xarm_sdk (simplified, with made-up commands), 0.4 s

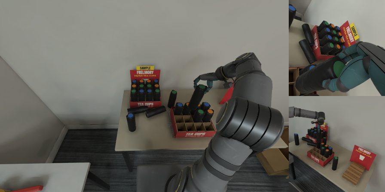R 470 -149 1128, 0 0 -100, 71 70 0, 37, tips 13 14 104, 18 63 105, 3 63 105. Base. Camera 20 156 1541, 70 -1 -71, -2 -100 0
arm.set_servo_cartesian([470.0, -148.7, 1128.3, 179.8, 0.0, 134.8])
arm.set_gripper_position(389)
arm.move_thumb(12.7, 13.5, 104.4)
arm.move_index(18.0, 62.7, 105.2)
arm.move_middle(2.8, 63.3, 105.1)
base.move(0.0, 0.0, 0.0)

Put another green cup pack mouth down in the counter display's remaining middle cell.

arm.set_servo_cartesian([470.1, -157.2, 1019.2, 179.9, 0.1, 134.7])
arm.set_gripper_position(234)
arm.move_thumb(13.8, 27.4, 101.9)
arm.move_index(17.0, 55.2, 104.2)
arm.move_middle(3.8, 58.3, 104.1)
base.move(0.0, -0.1, 0.0)
